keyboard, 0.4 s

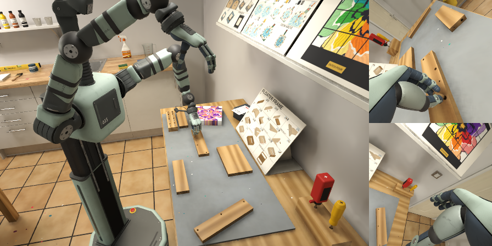R 17 208 637, 0 100 0, 93 0 -37, 81, tips 13 -10 103, 18 89 104, 3 90 105, -11 90 102. L 11 758 1114, -1 100 -1, -39 0 92, 3, tips 13 -32 105, 20 -48 105, 6 -47 105, -8 -34 56. Base. Camera 816, -3 53 85, 100 7 0

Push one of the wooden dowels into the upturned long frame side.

L> f5 x2 thumb -1 0 -1 middle -1 -1 1
